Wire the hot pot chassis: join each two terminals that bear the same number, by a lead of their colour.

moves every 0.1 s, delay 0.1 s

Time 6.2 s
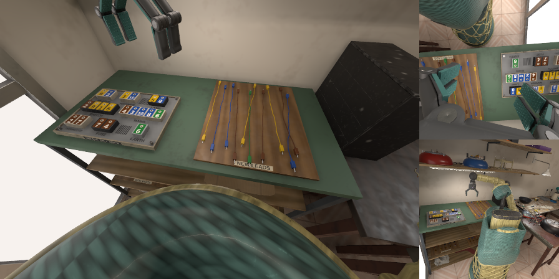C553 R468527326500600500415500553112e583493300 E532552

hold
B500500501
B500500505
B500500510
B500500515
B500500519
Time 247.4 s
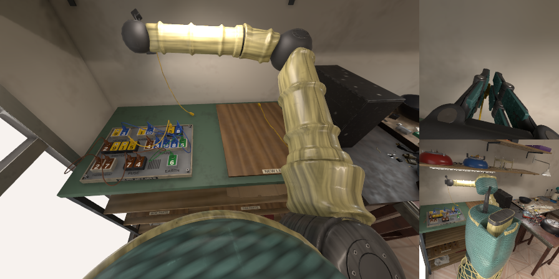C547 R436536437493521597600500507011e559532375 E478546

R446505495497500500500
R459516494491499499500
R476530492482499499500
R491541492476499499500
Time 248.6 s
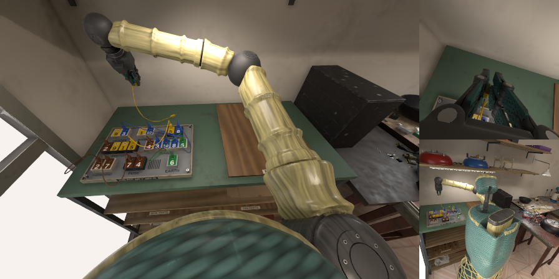C547 R411573411497592539600500508011e529547378 E478546

R504521451472500498500e503494499
R504521450472500498500e501502501
R504522449472501498500e500516504
R504523449473500498500e500527506
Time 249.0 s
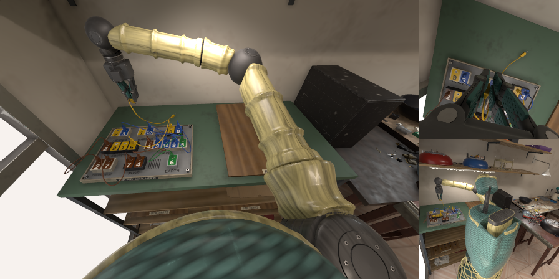C547 R412581391499600504600500508011e530546379 E478546

R503523450475500498500e499533506
R498523455477500498500e494535505
R491523464481500498500
R482522477485500498500
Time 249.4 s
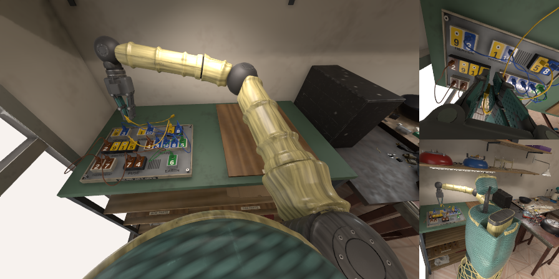C547 R413591370502594467600501507011e529560381 E478546

R474520488490500499500
R474516495494500500500
R482512497497501500500
R491507499499501500500
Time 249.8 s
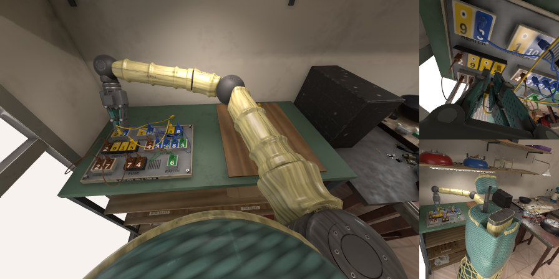C547 R403600363504587451600500508011e519569380 E478546

R496502500
hold
hold
hold
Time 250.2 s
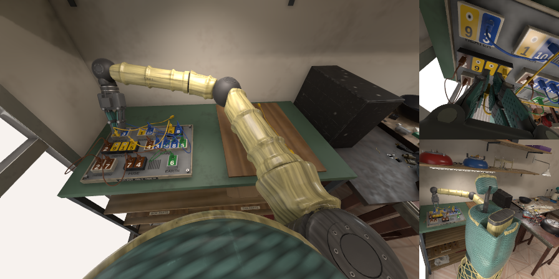C547 R400602363503587450600500507011e517570379 E478546

hold
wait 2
R500507500
R500515501
R500521502e501514501
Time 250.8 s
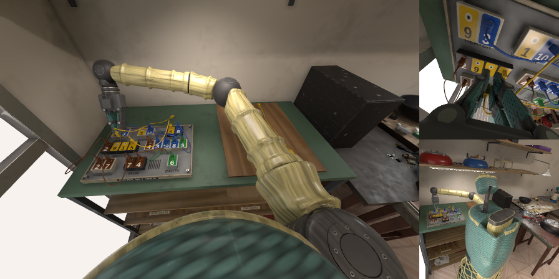C547 R400605363503587450600500507011e517571379 E478546

R501522502e501516500
R501518501
R500512500
R499506500
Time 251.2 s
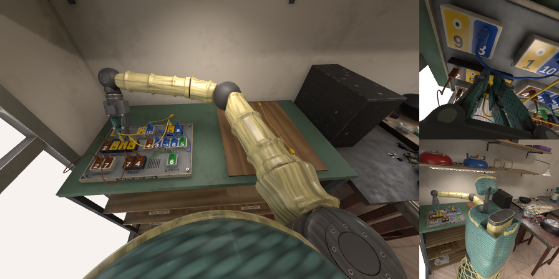C547 R401611364503587450600500507011e517574379 E478546

R500507499
R500505500
hold
hold
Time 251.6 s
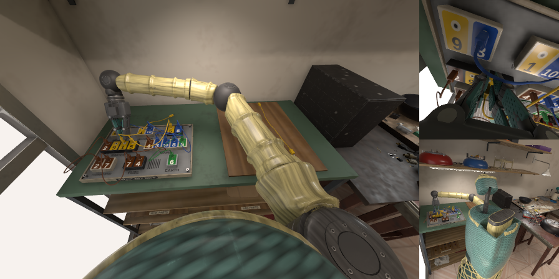C547 R400613364503586450600500507011e517576380 E478546

hold
R500507499
R500511499
R500512499502500500500
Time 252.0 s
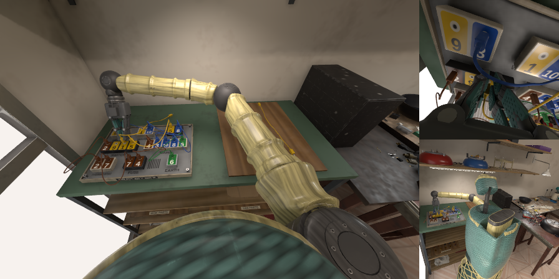C547 R400614364503586450600501507011e517576380 E478546

R500514499
hold
hold
R500505499
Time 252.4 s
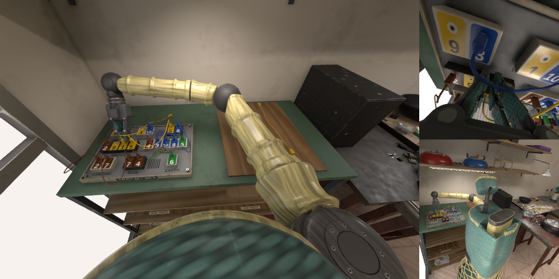C547 R400615364503586450600501507011e517577380 E478546

R500501499501500499500
R500500500
R500500500500500500500
hold
hold
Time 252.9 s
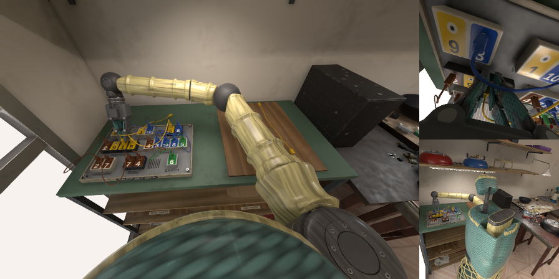C547 R400615364503586450600500507011e517576380 E478546

R500500499500500500511
hold
hold
R500500500
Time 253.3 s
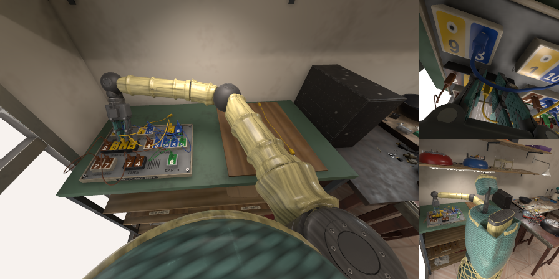C547 R401615364503586450600500507022e518576380 E478546

R500495502
R500486505
R499472509503500500504
R499455512508500500500
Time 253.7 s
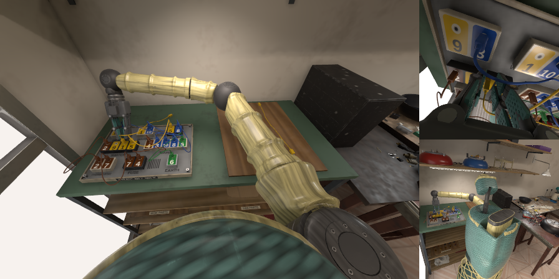C547 R401611365503587450600500507022e517575380 E478546

R500442514515500500500e499455496
R502439515521501500500
R508449519524504498500
R516464527526508495500
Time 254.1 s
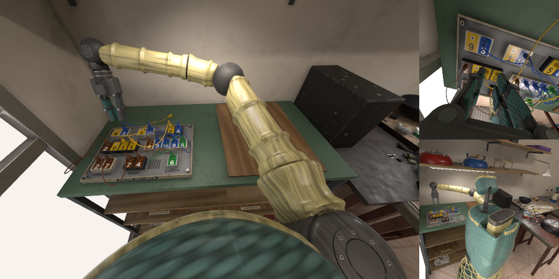C547 R401588372503596473600498505026e517556378 E478546

R523479535526511493500
R527489539526513492500e516458490
R529494540527514493500e517456487
R530494540527514494500
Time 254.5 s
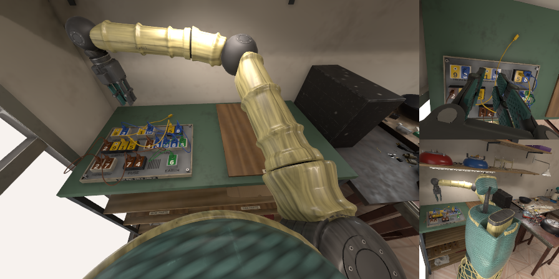C547 R412579387513599511598489485026e523535374 E478546

R531495539527514495500
R530499540528514497500
R527508537525512497500
R524520533521509497500
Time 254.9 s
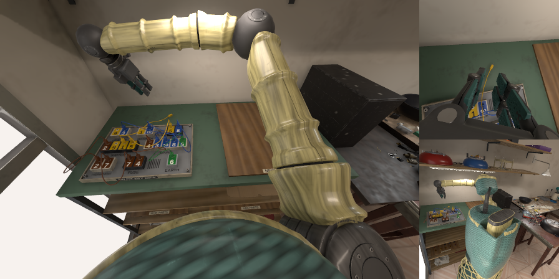C547 R425577405524586546592495461026e530522370 E478546

R520535529516507497500
R517549525511506496500
R512557519509506495500e490526510
R507558512509506495500
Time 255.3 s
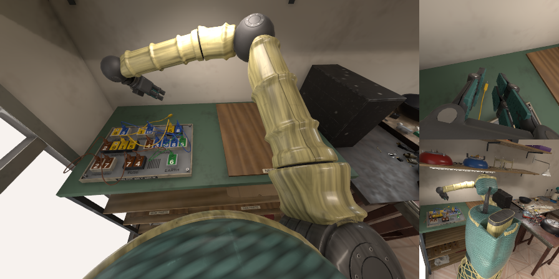C547 R434593417535572560587500450026e531524371 E478546

R503550505508505495500
R501535500506504496500
R500519498504502498500
R500509498
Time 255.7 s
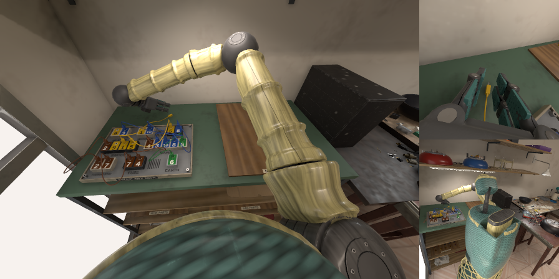C547 R435613419544563564583500444026e522535374 E478546

hold
hold
hold
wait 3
R503508501500499500496
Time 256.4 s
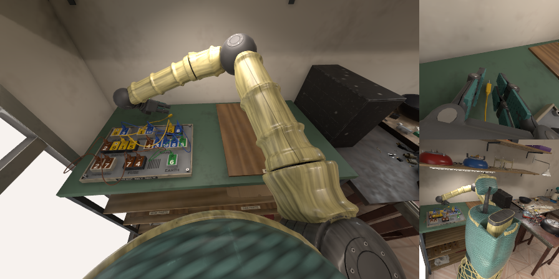C547 R435613419544563565583500444026e522535374 E478546

R507516502500498500500
R509519503500497500500
R508517503
R505513502500499500500
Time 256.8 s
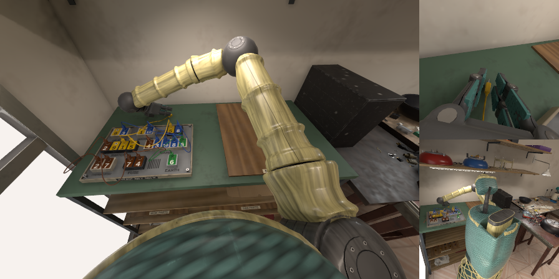C547 R438620420542562566584500447022e525538375 E478546

R503508501
R501503500
R500501500
hold
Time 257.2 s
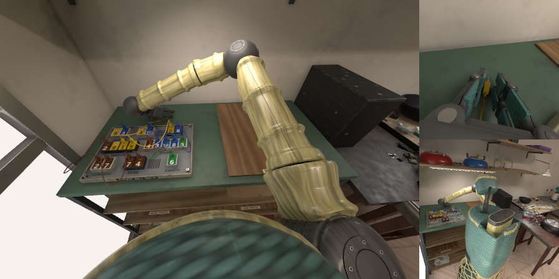C547 R439623421541563566585500447022e525539376 E478546

R500500500
R500500500500500500478
hold
hold
hold
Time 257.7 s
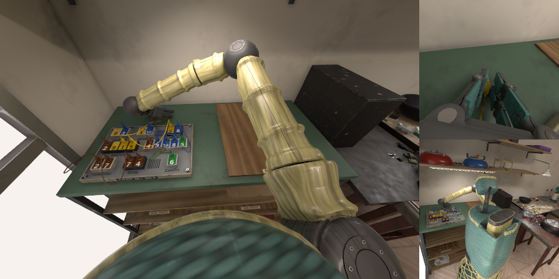C547 R439623421541563566585500447011e525539376 E478546

R500498500
R499489499497500501500
R498478496494499503500
R498461490489498506500
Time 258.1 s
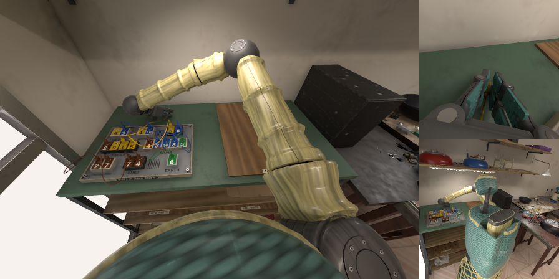C547 R439621421541564565585500447011e526538375 E478546

R498448484485497508500
R497443476482495509500
R497445469480492509500
R498447465479489508500e533488497
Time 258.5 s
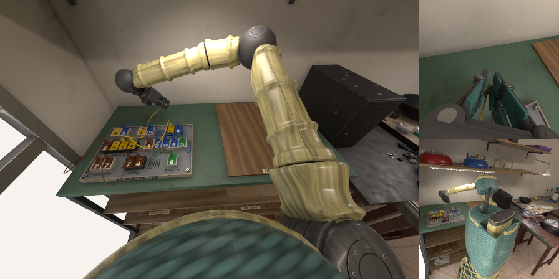C547 R438601414530580552588499452011e538530374 E478546

R499450463479488508500e530494498
R498461460478488508500e523500500
R496474457476488506500e515507503
R494487454473488505500
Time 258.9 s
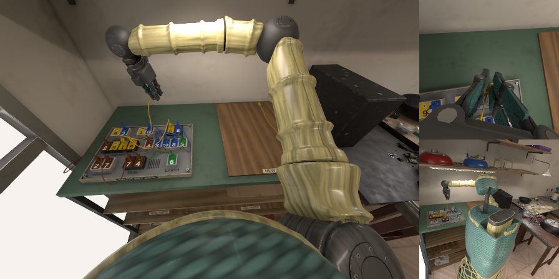C547 R437580397511595528595498469011e550526373 E478546

R493497453471489505500
R492503456471489505500
R489508463472489505500
R482520482474489504500e482542513
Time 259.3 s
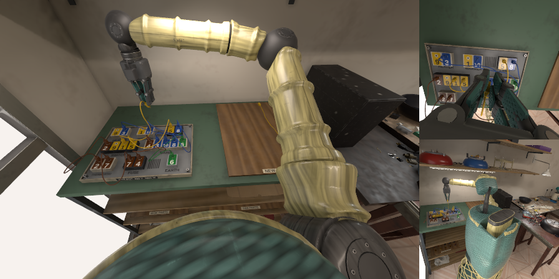C547 R434577377502599490599497487011e552534376 E478546

R476533502477490502500
R471542519481492501500
R469542526486494500500
R472537525490496500500
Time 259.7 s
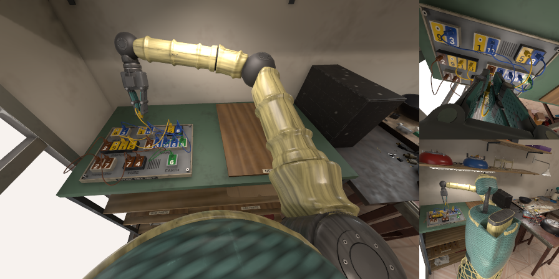C547 R424589377502590457600499503011e541551380 E478546

R476530522494498500500
R483521516497500500500
R490512509
R495505504500500500500
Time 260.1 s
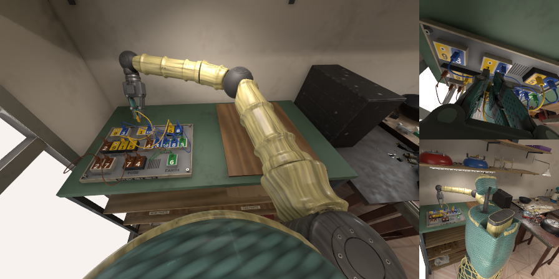C547 R414602387504584446600500507011e526561380 E478546

hold
R500500500
hold
hold
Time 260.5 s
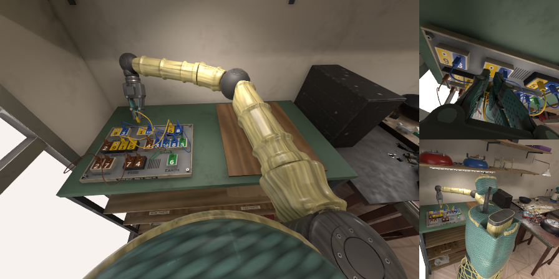C547 R413603388504584446600500507011e524562380 E478546

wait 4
R500510499
R501519499
R501520499
R500516500
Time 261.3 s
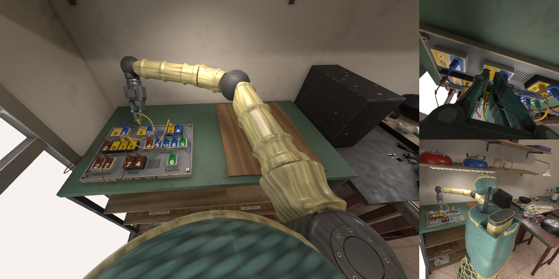C547 R413607388504584446600500507011e525564381 E478546

R500513499
R500509500
R500508499
hold
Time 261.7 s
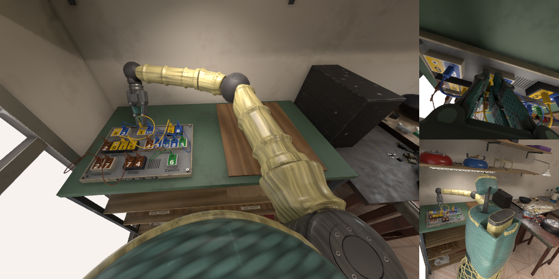C547 R413613388504584446600500507011e525567381 E478546

R500500499
hold
R500501499
R500504499
R500508498501500500500
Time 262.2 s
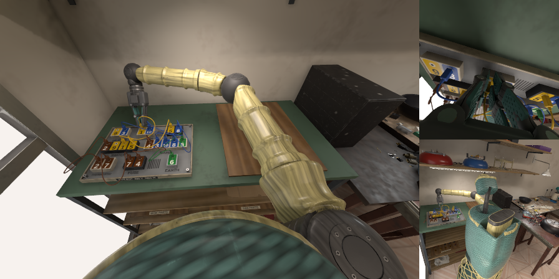C547 R413614388504584446600500507011e525567381 E478546

R500511498502500500500
R500511498
R500510498
hold
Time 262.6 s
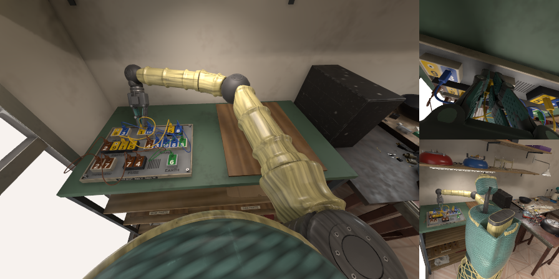C547 R413615388503584446600500507011e525568381 E478546

R500506498501500500500
R500502499500500500500
R500501499
hold
hold
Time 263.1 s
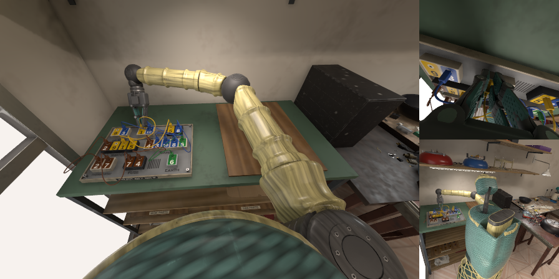C547 R413615388503584446600500507011e525567381 E478546

R500500500
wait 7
R500500500500500500511
hold
hold
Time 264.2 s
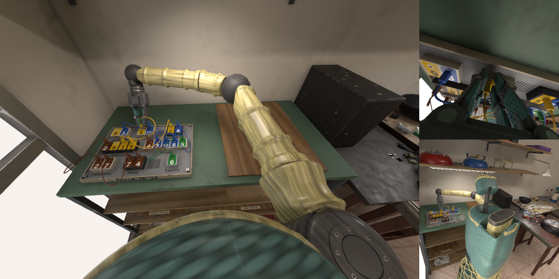C547 R413615388503584446600500506022e525567381 E478546

hold
R500497500
R499490503
R499479507502500500504
R499461511506500500500
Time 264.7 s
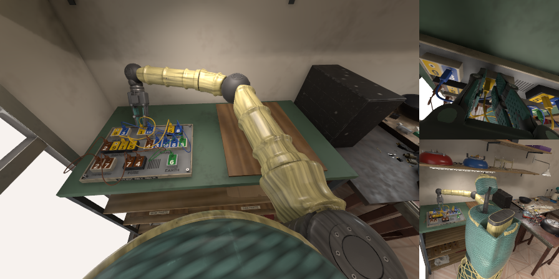C547 R413613388503584446600500507022e525566381 E478546

R500446514512500501500
R504440514518500501500
R513445513522500501500e518455494
R530461515521500502500
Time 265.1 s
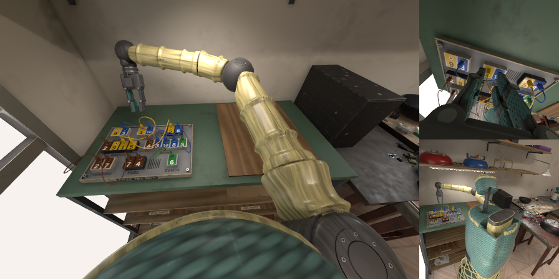C547 R414592394502592461600500506026e526550379 E478546

R545477517518499502500
R556489519515499501500
R560495518514500501500
R561497518514500501500e565496495
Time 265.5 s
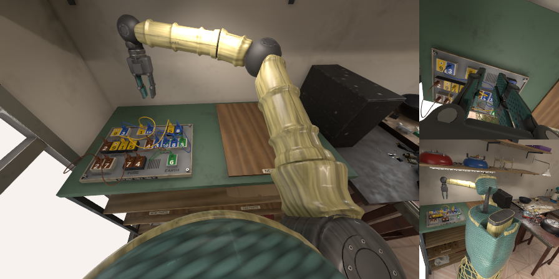C547 R432580401500599489600501507026e547538377 E478546

R562496518513499501500e563500493
R562497518513499500500e562499489
R562497518514500500500e561500486
R562499517513500501500e561505484
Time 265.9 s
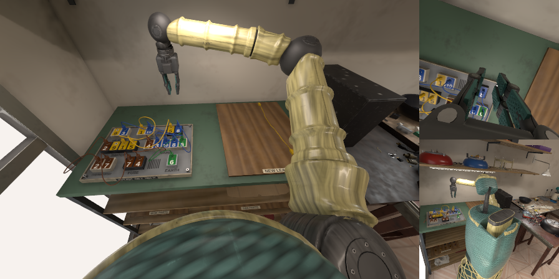C547 R460579409498599511600501508026e576537374 E478546

R562501518512500501500e561509481
R561505518512500500500e558512479
R560509518512500500500e555516478
R559510517511500501500e555518475
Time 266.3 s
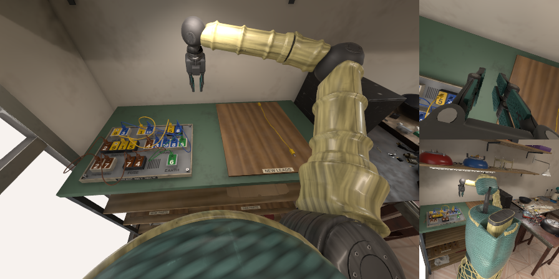C547 R487579417497595530600501508026e603540365 E478546

R561510517511500501500e554521472
R561511517511500500500e552523470
R560512517511500500500e550523467
R560512517512499501500e547524464
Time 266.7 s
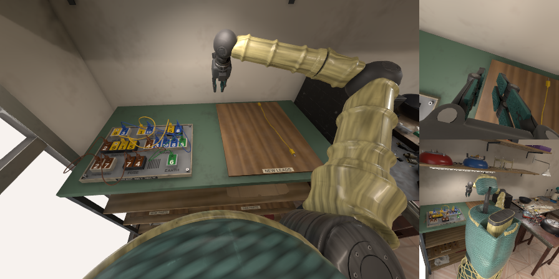C547 R514584425495589546600501508026e627550353 E478546

R560511516512500501500e544527463
R561511516511500501500
R560512517511500501500
R560513517511500501500
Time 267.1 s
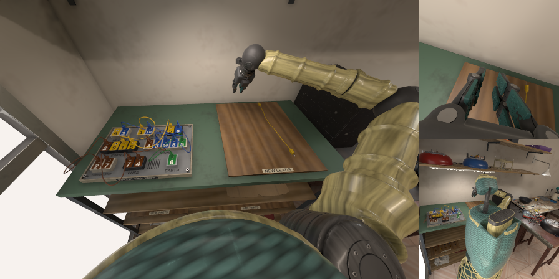C547 R545591434493578563600501509026e651564331 E478546

R559512516512500501500
R558514516512500500500
R553517514512500501500
R540527509513500501500
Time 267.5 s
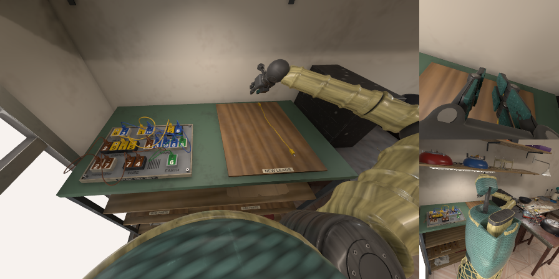C547 R568596440493567574600500510026e661572318 E478546

R526534504513500501500
R511531501511500501500
R502523499507500501500
R498511498
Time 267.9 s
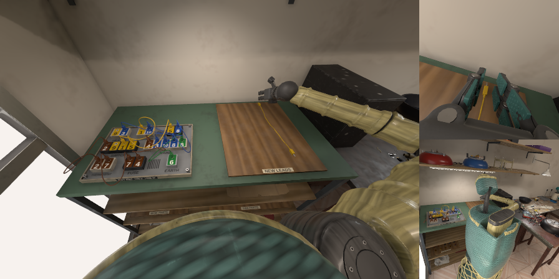C547 R581610443491552585600500510026e667579305 E478546

R497502498501500500500
hold
R498499499
hold
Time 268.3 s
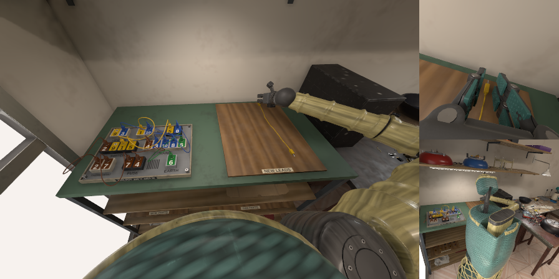C547 R580612442491550586600501510026e666579304 E478546

hold
R501508505500500500496e499494503
R502516510
R502519511
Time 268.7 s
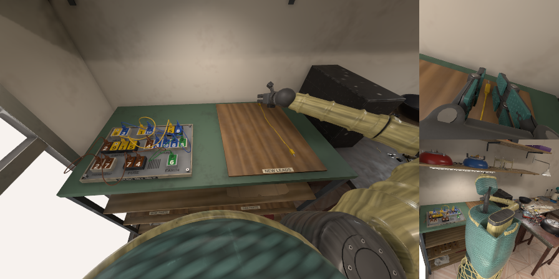C547 R581614443491550586600500510023e667579305 E478546

R501517509
R500510506
R500506504500501499500
hold
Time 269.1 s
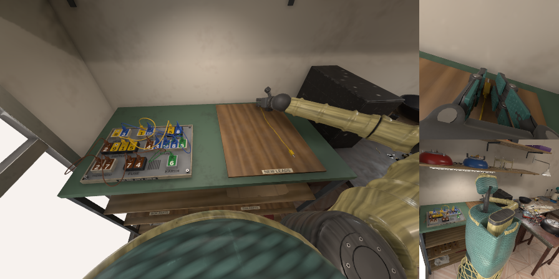C547 R582622448492550586600500510022e665578309 E478546

R499501500500500500500
R499501500
hold
R499501500500500500478
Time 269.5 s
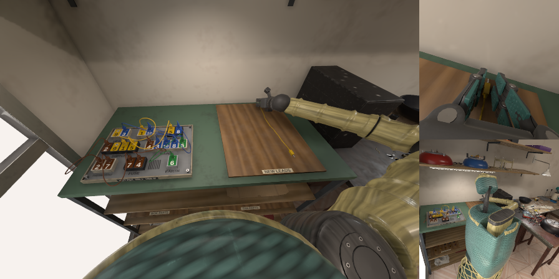C547 R582622448492550586600500509022e666578309 E478546

hold
hold
hold
R500499500
